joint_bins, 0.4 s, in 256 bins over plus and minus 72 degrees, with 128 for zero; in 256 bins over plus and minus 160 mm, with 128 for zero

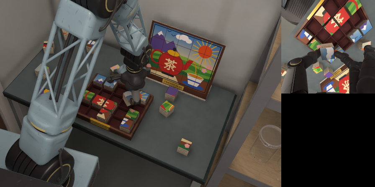R joints 23 24 8 131 4 21 -53, 536 -117 135, 8 6 -99, 83 55 10, 41, tips 0 -35 176, 30 114 166, 0 30 178, -30 113 166. Torso joints 573. Base. Camera -281 -322 1242, 60 12 -79, 27 -96 6

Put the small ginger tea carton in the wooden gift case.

103 131 111 122 136 128 173 45 128 128 128 128 128 128 128 128 128 128 128 128 128 128 128 128
